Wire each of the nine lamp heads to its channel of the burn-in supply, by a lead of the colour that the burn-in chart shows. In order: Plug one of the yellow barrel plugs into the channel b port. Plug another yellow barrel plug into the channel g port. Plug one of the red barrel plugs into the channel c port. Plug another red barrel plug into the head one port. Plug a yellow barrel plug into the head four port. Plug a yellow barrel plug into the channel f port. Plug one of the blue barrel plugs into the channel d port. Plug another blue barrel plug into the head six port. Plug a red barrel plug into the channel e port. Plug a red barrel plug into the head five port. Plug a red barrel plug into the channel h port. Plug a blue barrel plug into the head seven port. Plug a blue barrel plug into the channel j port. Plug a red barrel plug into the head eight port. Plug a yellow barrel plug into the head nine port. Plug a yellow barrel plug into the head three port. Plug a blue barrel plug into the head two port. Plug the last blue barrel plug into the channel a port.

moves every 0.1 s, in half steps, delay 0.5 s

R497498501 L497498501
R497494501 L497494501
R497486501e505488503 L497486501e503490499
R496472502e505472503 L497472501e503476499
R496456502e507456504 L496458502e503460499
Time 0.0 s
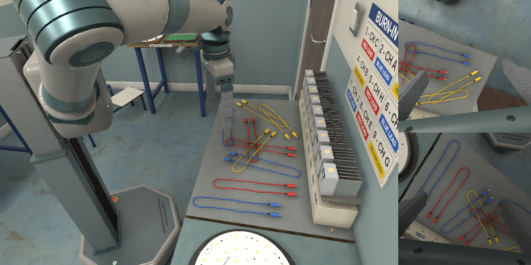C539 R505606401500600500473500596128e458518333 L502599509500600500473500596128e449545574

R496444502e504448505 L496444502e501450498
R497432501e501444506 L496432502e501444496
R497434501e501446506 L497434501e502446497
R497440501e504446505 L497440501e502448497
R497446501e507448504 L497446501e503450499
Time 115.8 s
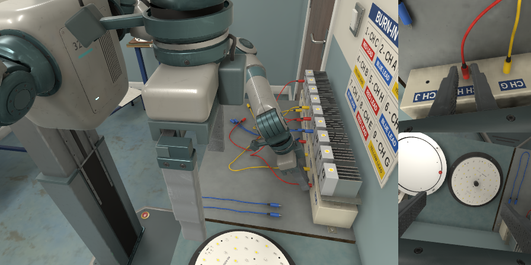C539 R497565303500600500521500598128e424477264 L571670384546588490522500598022e527592474

L401518443487508458500e462574453
L428538456490508469500
L458548476
L481540492
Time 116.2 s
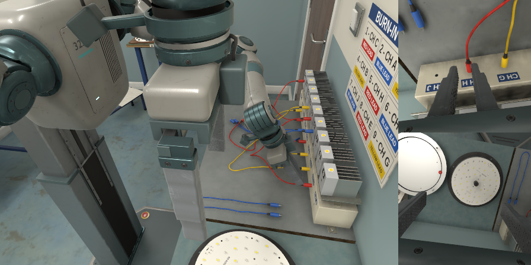C539 R497565303500600500521500598128e424477264 L564661383551585488523500597025e527591476

L493524500
hold
hold
hold
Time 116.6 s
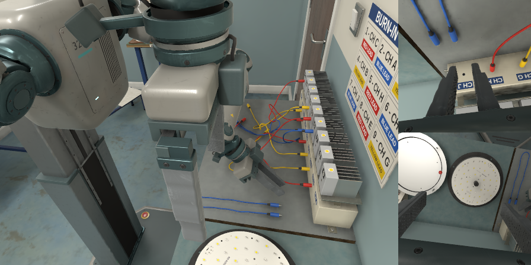C539 R497565303500600500521500598128e424477264 L548663374569570480528500596025e522602469

L496516502498494499500
L493532503499488497500
L492544504499486497500e480530477
L495540504
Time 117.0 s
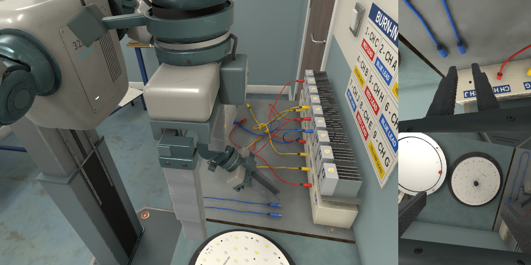C539 R497565303500600500521500598128e424476264 L545668373571567478529500596025e519606468

L497534505500494500500
L498524503
L499514502
hold
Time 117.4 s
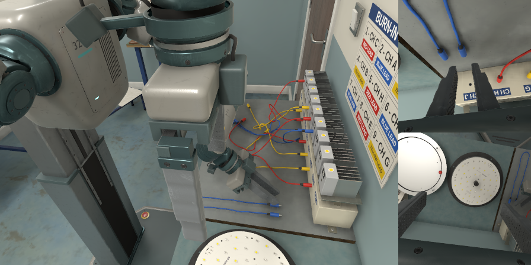C539 R497565303500600500521500598128e424476264 L545670373571567480526500596025e517608467

hold
hold
L499498502500500500475
hold
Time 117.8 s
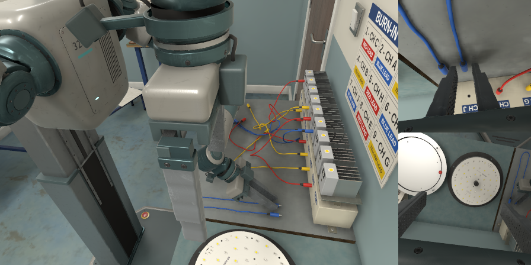C539 R497565303500600500521500598128e424477264 L544677373573567484522500598025e515611464

L498498503
hold
hold
hold
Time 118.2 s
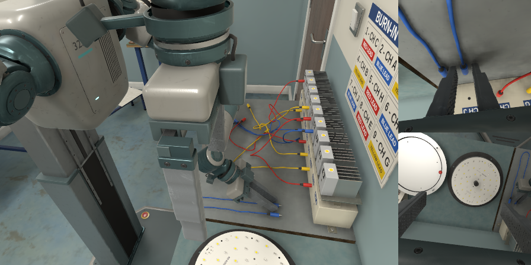C539 R497565303500600500521500598128e424477264 L545678373573567484522500598025e514612464

L499478502
L499458504
L503438509e524470511
L508428520e527462521
L518416538e534450540
L526408558e533444561
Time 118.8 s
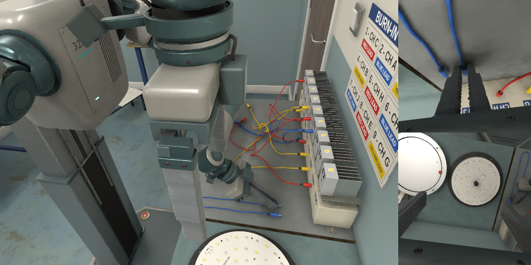C539 R497565303500600500521500598128e424477264 L544678373573567484522500598011e514612464

L538404576500500500500e534436581
L543406590e530432595
L549414598502500501500e522430604
L552422602e513428610
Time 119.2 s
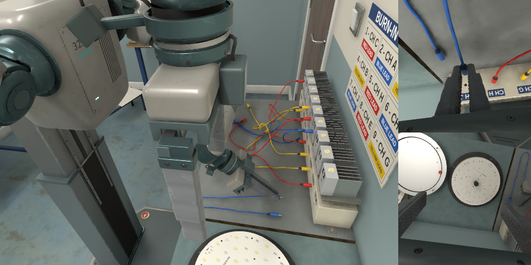C539 R497565303500600500521500598128e424477264 L545668375572567484522500598011e517608466

L552434598501502503500e503432606
L554448585e498440593
L559470552e500456558
L565490518e504474519
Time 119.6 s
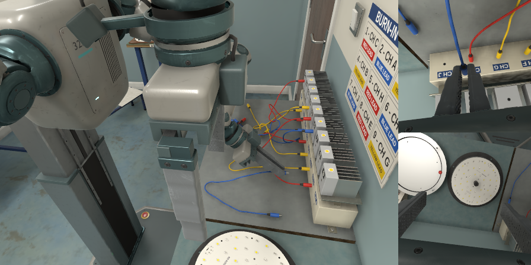C539 R497565303500600500521500598128e424477264 L552652388572567483522500598011e523598478

L561504495e508486496
L550506490
L528504495
hold
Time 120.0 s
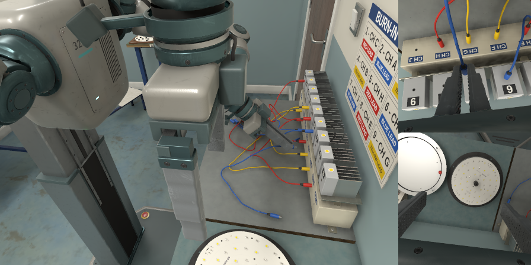C539 R497565303500600500521500598128e424477264 L561641403571568483523500597011e524586497

hold
hold
hold
hold
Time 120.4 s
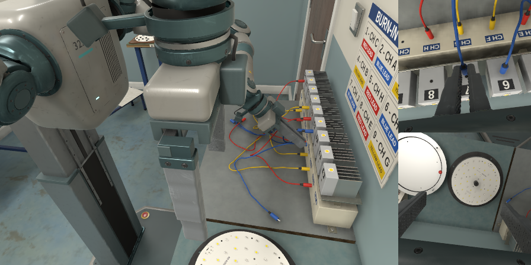C539 R498565303500600500521500598128e424477264 L571642403571568483523500597011e525583499

hold
L506498499
L509498497
L515498496502500501500
L514498497
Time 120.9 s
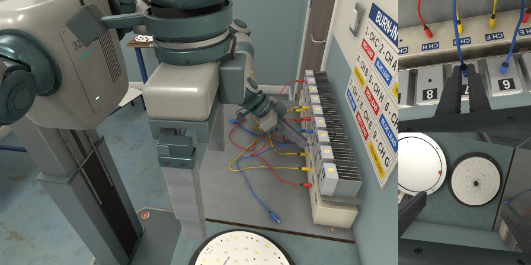C539 R497565303500600500521500598128e424477264 L572642403571568483523500597011e525582499

L514496497
L514496497
L517496497
L521496497
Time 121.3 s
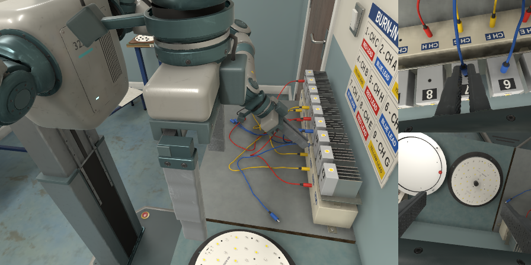C539 R497565303500600500521500598128e424477264 L573642403571568483523500597011e525582498

L524496497
L525496495
L524496497498500496500
hold
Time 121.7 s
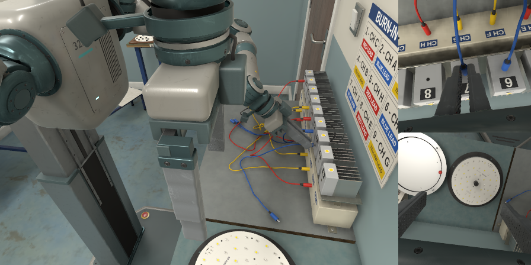C539 R497565303500600500521500598128e424477264 L575642402570569484523500597011e526582497

L504496501
L493498503e498500503
hold
L492498502
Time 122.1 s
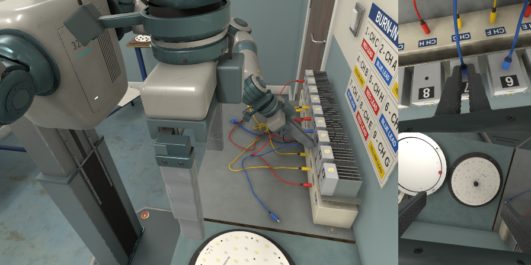C539 R497565303500600500521500598128e424477264 L577642402570570484523500597011e526581496

hold
hold
hold
hold
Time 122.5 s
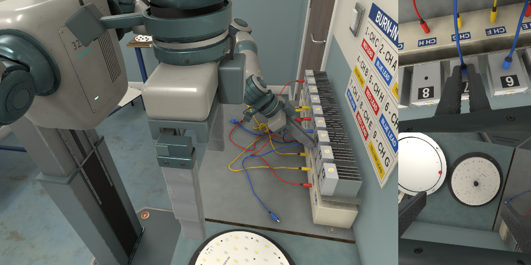C539 R497565303500600500521500598128e424477264 L577642402570569483523500597011e526581497

L497498501500500500500
hold
hold
hold
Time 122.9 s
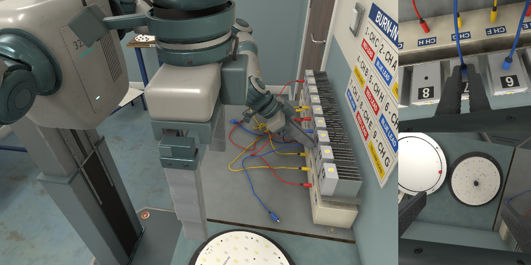C539 R498565303500600500521500598128e424476264 L577642402571568483523500597011e526581497

L499498502
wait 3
L499498502500500500511
hold
hold
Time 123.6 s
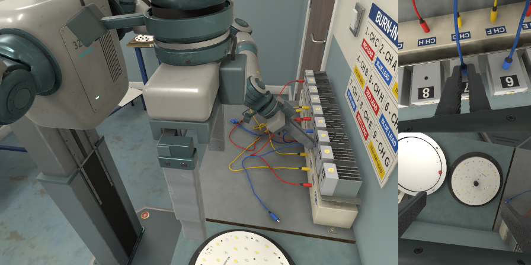C539 R497565303500600500521500598128e424476264 L577642402571568483523500597011e526581497

hold
L493494503
L482480505
L469466503500504500500
L455466491501510503500
L445480475503520507503
L438510449504532512500e508490484
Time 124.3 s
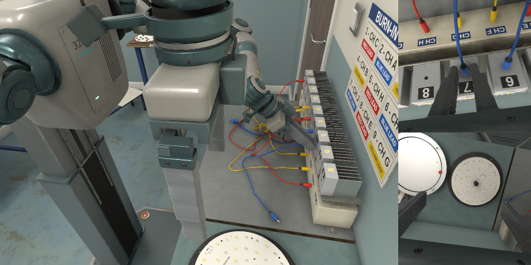C539 R497565303500600500521500598128e424476264 L577642402571569483523500597022e526581497

L432538425506542516500e512494472
L426556409508550520500e515498457
L423564403511554519500e516500448
L422566401511556519500e517500439
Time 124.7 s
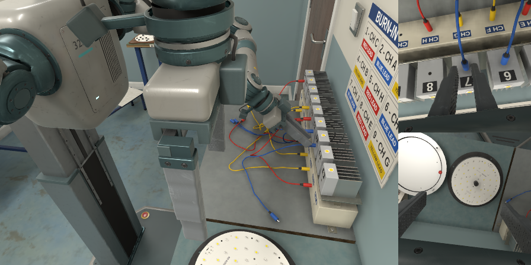C539 R497565303500600500521500598128e424476264 L573638402570569482525500597022e526580498

L422566401512556518500e519498429
L422564404515554517500
L427562412514552515500
L443562430512546511500
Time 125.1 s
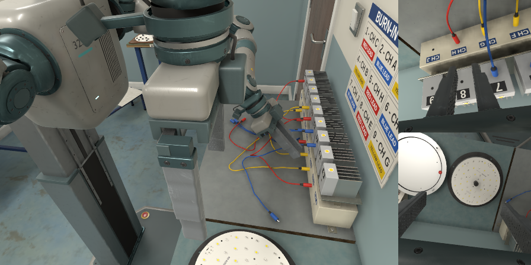C539 R497565303500600500521500598128e424476264 L562643391559575470546500589025e528579494

L459564453509540508500
L477556477505530503500
L487544491501520503500
L494526501500512500500
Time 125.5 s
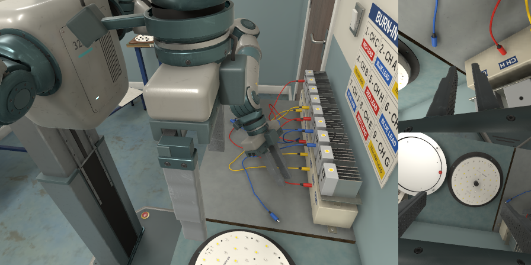C539 R497565303500600500521500598128e424477264 L549655374539583460572499570025e531579482

L497510501e501498496
Le502494494
hold
hold
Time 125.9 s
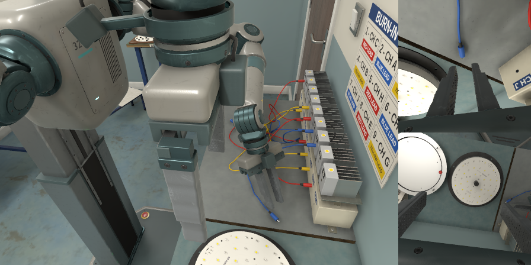C539 R497565303500600500521500598128e424477264 L541665363524587458587500550025e532580472

L498502503500498500500
L501516503499494502500
L503532502499488502500
L503540499
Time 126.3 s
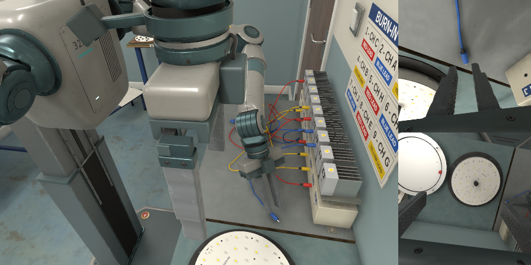C539 R497565303500600500521500598128e424476264 L541669363522587457589500545025e532581472

L502540501500492500500
L501532503
L499524502
L499514502
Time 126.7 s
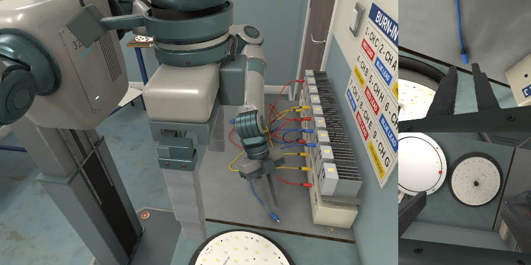C539 R497565303500600500521500598128e424476264 L541670363522588457589500546025e531581471

hold
hold
L498500503500500500475
hold
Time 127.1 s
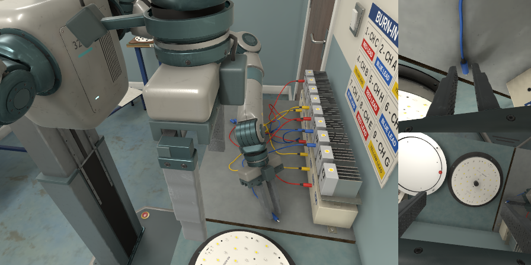C539 R497565303500600500521500598128e424476264 L541677363524588458586501551025e529587470

hold
hold
hold
hold
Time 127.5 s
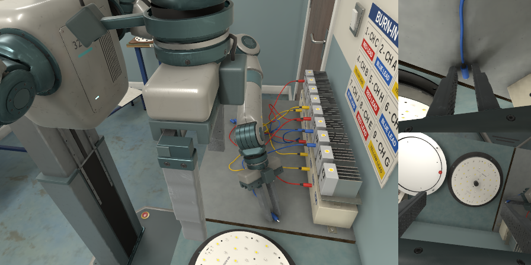C539 R497565303500600500521500598128e424476264 L541679363524588458586500551025e529588470

L497476501500494500500e508486496
L499452502500484500500
L502424501500468500500
L506414506500452500500
L520412516500428500500e503494471
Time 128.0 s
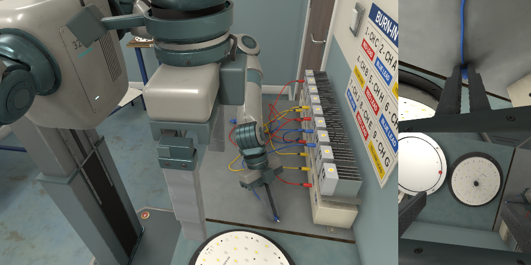C539 R497565303500600500521500598128e424476264 L542679363524588458586500551011e529588470

L538422530501410498500e500502461
L556466538499412497500e494516462
L567518540501426496500
L571550526501448496500
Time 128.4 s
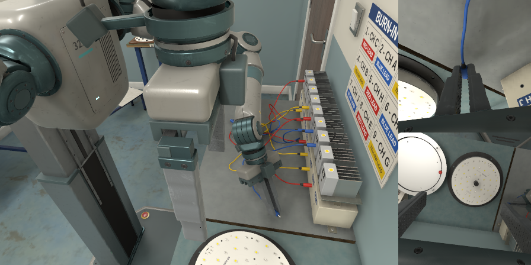C539 R497565303500600500521500598128e424477264 L542671363529588462580501561011e530586470

L571552509499466497500
L563540496498480499500
L551526493498486499500
L529514496
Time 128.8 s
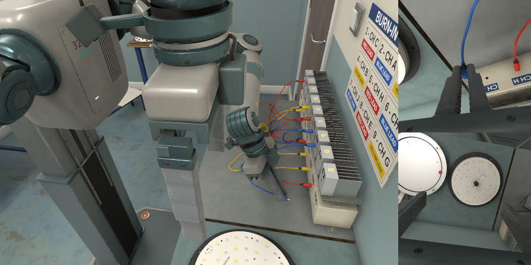C539 R497565303500600500521500598128e424476264 L548660367543588479543500590011e530586465

L514504497
hold
hold
hold
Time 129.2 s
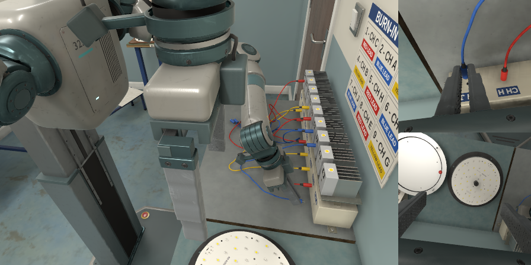C539 R497565303500600500521500598128e424476264 L560669369547587489523500597011e527592460

L504498501
L512498501501500498500e503492492
L516496498e504490491
L516496498
L513496499
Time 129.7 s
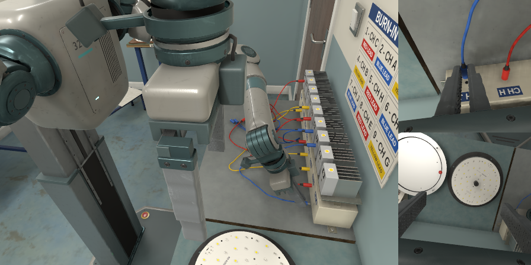C539 R497565303500600500521500598128e424476264 L563670368548587490521500598011e527593458

L513496499
L516496498
L518496498
L521496497
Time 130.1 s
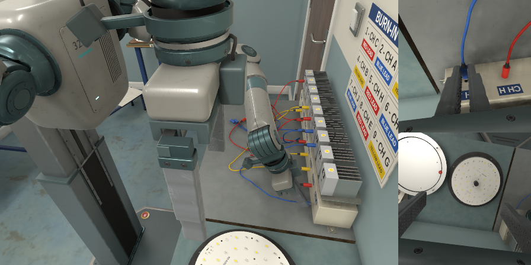C539 R497565303500600500521500598128e424476264 L565670368548587490521500598011e527592457

L521496497
L521496497
L514496500
L503496502
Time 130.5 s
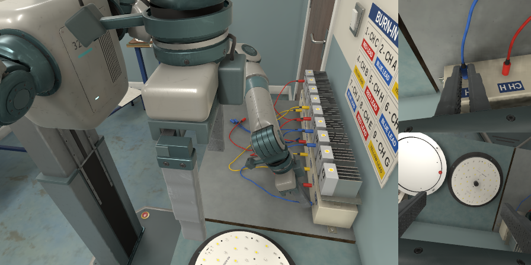C539 R497565303500600500521500598128e424476264 L567670367548587490521499598011e527591456

L495498504
hold
L493498503
hold
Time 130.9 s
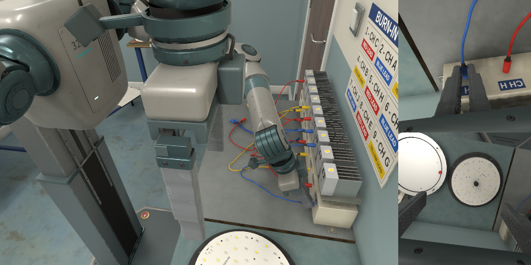C539 R497565303500600500521500598128e424476264 L568670367547588491521499598011e527591455

hold
L495498504500500500511
hold
hold
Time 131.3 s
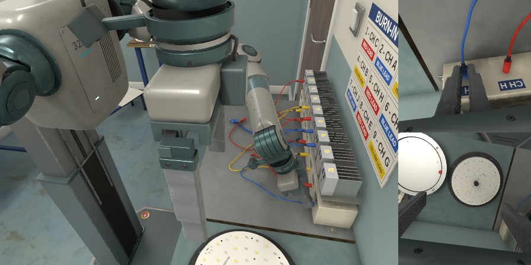C539 R498565303500600500521500598128e424476264 L568670367548587490521499598011e527592456

hold
L493488503
L482470505
L473448508500496500500e510478507
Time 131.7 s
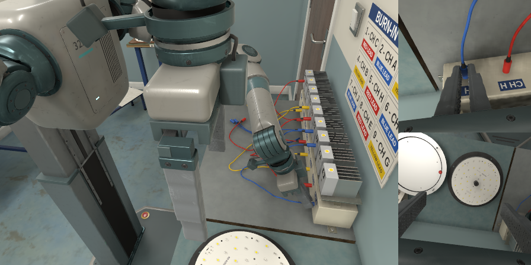C539 R497565303500600500521500598128e424476264 L568670367549587490521500598023e527592456

L472432510500488500500e513472502
L473420523500476500503e513470499
L476414546499460502500e513472506
L477420581499452504500e510478528
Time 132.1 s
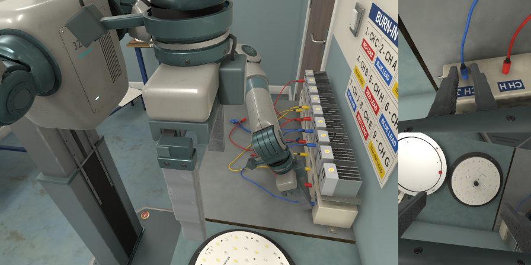C539 R497565303500600500521500598128e424476264 L567670367549587490521499598022e527592456

L474436613501454506500e507486558
L469458636500460507500e501494588
L465474648500468507500e494498605
L464484650500472507500e488500615
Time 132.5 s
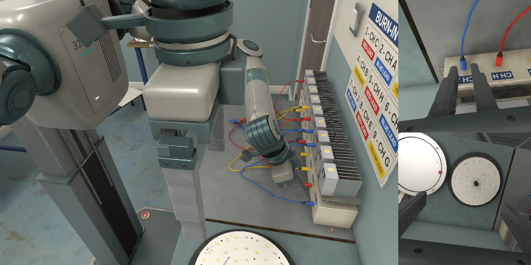C539 R497565303500600500521500598128e424476264 L563660369549587493515500599026e529588458

L464492650500476507500e482500620
L464498650500478507500e474498625
L464502650500478507500e467496627
L463506651499478509500e458494631
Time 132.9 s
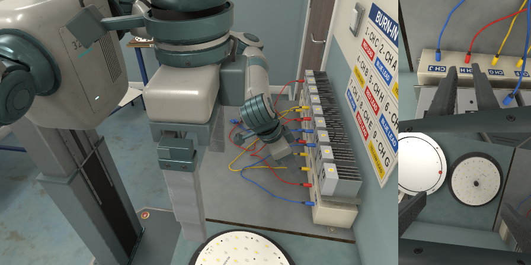C539 R497565303500600500521500598128e424476264 L559649385547588505489500599025e530585466

L464508650497478508500e452488629
L464512650498478506500
L465516648498476506500
L464520647498476506500
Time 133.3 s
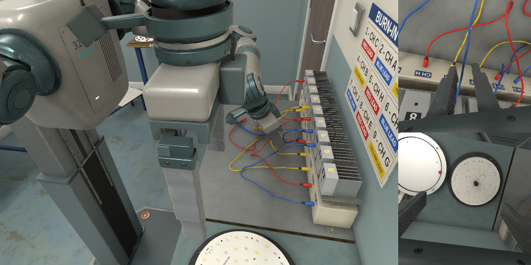C539 R497565303500600500521500598128e424477264 L553646410543590510475501597025e528585487

L465524645497476508500
L463528644497474508500e419470612
L466534643498474506500e418466604
L465538641498472506500e416464595
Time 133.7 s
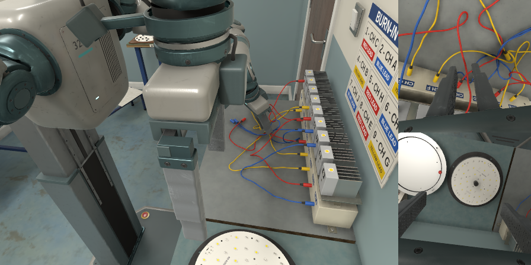C539 R497565303500600500521500598128e424477264 L547648435537592514463501593025e519583510

L467542635497472505500e416466586
L469548617497472505500e429474566
L475554591498472503500e449488543
L484556559499474502500e473504518
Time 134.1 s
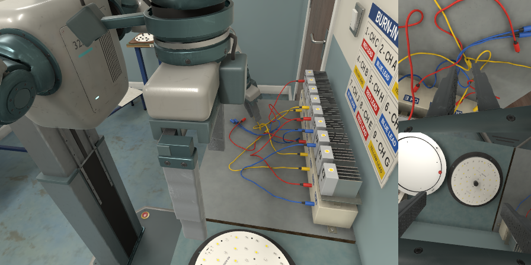C539 R497565303500600500521500598128e424477264 L541652460531593517450501586025e506580531

L492552530499476502500
L495540514500482500500
L498522503
hold
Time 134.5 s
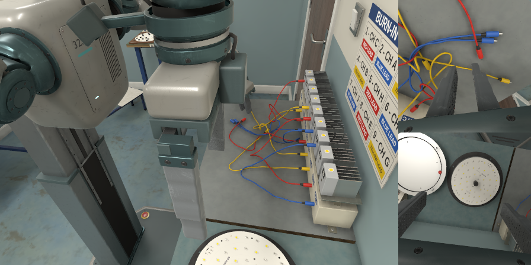C539 R497565303500600500521500598128e424476264 L536659483525595520436500577025e492574546

hold
hold
hold
hold
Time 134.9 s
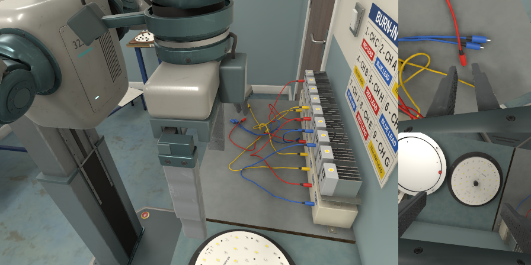C539 R497565303500600500521500598128e424476264 L534669491521595523426500567025e488575548

hold
L499498497
hold
hold
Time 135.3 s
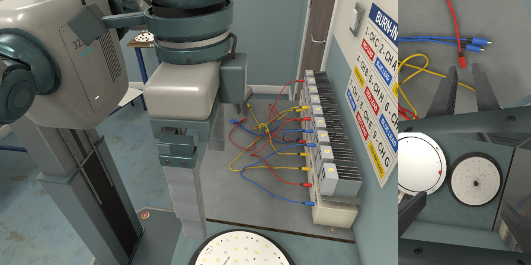C539 R497565303500600500521500598128e424476264 L534670491521595523425500566025e488576548

L498498499
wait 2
L500514500501498498500
L501530498
L501540498
L500540500
L497532501501500498500
